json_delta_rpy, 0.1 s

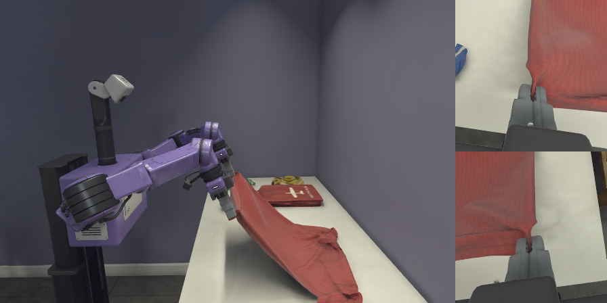R 503 -200 1082, 39 0 -92, 1 -100 0, 4. L 498 221 1083, 38 1 -92, 0 -100 -1, 4. Base. Camera 528 -1052 1456, -3 98 -21, 100 3 -3

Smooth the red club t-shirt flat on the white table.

{"right": {"position": {"x": 7.7, "y": -1.0, "z": 20.4}, "rotation": {"roll": 0.4, "pitch": -1.6, "yaw": 0.1}, "grip": 0.02}, "left": {"position": {"x": 7.9, "y": 0.4, "z": 20.9}, "rotation": {"roll": 0.0, "pitch": -2.0, "yaw": 0.0}, "grip": 0.01}}
